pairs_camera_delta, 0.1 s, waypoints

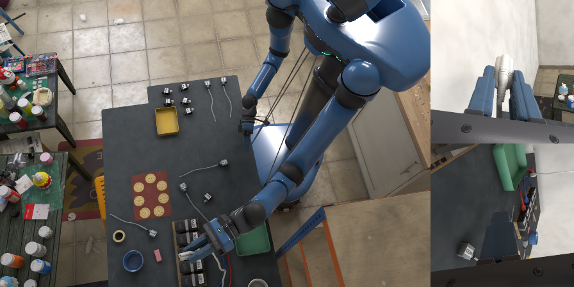R 144 28 1791, -7 100 2, -3 2 -100, 0. L -72 325 1123, -85 51 -13, -45 -58 68, 23. Base. Camera 1781, 0 -41 -91

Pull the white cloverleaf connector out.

R: position x=-1 y=-1 z=-1 rotation rx=+0.2 ry=+0.7 rz=+0.0 grip=+1 | L: position x=+1 y=-3 z=-11 rotation rx=-0.1 ry=+0.0 rz=+0.0 grip=-23 | base forward=+0 left=+0 turn_left=+0.0
